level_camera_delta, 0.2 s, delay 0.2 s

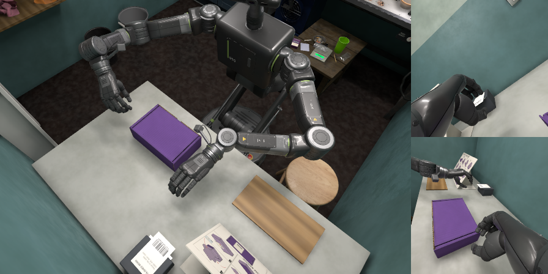R -275 799 611, 41 91 -4, 8 -8 -99, 27, tips 15 26 124, 21 68 125, 4 68 126, -12 68 122, -27 70 109. L -72 819 291, -49 71 -51, 51 71 49, 33, tips 15 -25 124, 21 -71 125, 4 -74 125, -12 -72 122, -28 -74 110. Base. Camera 1804, 2 86 51, 100 -2 0

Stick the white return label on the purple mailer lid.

R494506544498490519512t500493500i500507500m500507500r500507500l500507500 L507527402492496509495t500497501i500503500m500502500r500502500l501503500 B500500500
